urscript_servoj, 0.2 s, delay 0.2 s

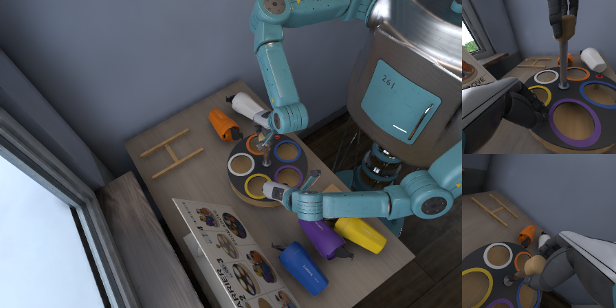R joints 105 17 -117 92 93 -103 167, 450 -174 219, 0 0 -100, -10 -99 0, 41, tips 17 19 125, 20 74 125, 4 75 125. L joints 44 1 -40 60 63 -63 -13, 479 -70 82, -37 -34 -87, -66 75 -1, 0, tips 14 -38 124, 22 -48 125, 5 -47 123. Torso joints 420. Base. Camera 768 298 1015, -21 -51 -83, -83 54 -12
servoj([1.8348, 0.2899, -2.0398, 1.6055, 1.6271, -1.7915, 2.9115]) # right
rq_move(147) # right
set_thumb([0.017, 0.019, 0.125]) # right
set_index([0.020, 0.074, 0.125]) # right
set_middle([0.004, 0.075, 0.125]) # right
servoj([0.7628, 0.0132, -0.6995, 1.0476, 1.0958, -1.1051, -0.2332]) # left
rq_move(255) # left
set_thumb([0.014, -0.038, 0.124]) # left
set_index([0.022, -0.048, 0.125]) # left
set_middle([0.005, -0.047, 0.123]) # left
set_torso([0.420])
set_base([0.000, 0.000, 0.0000])

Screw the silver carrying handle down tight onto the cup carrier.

servoj([1.8353, 0.2897, -2.0402, 1.6058, 1.6221, -1.7901, 2.9029]) # right
rq_move(115) # right
set_thumb([0.015, 0.013, 0.124]) # right
set_index([0.020, 0.080, 0.125]) # right
set_middle([0.004, 0.081, 0.125]) # right
servoj([0.7602, 0.0133, -0.7002, 1.0394, 1.0953, -1.1038, -0.2385]) # left
set_thumb([0.014, -0.042, 0.123]) # left
set_index([0.022, -0.050, 0.125]) # left
set_middle([0.004, -0.049, 0.125]) # left
set_base([0.000, 0.000, 0.0005])
